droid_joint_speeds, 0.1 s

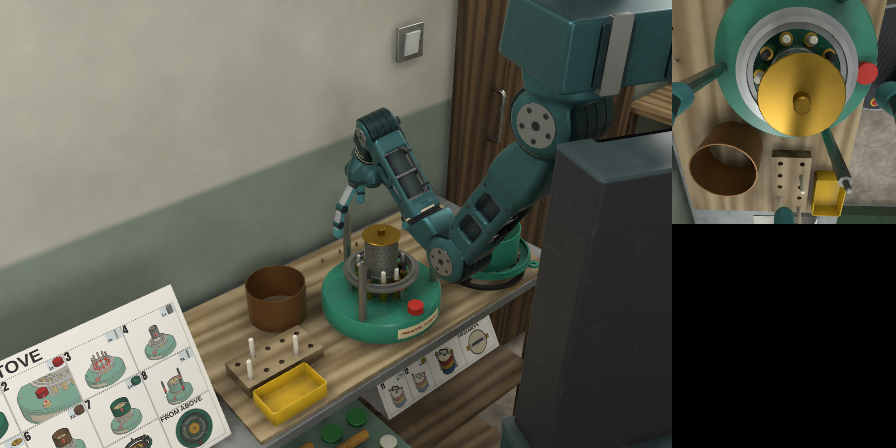R joints -24 21 113 -18 -97 -159, 488 145 251, 1 1 -100, -100 9 -1, 144, tips 0 -80 152, 70 40 152, -70 40 153. Torso joints 813. Base. Camera -667 501 1008, 82 -20 -54, -26 -97 -3

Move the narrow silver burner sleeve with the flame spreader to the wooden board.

[0.11, -0.19, -0.06, -0.05, 0.20, 0.18, 0.02, 0.000, 0.000, 0.000, 0.000, 0.000, 0.000, 0.000, 0.000, 0.000, 0.000, 0.000, 0.000, 0.00]
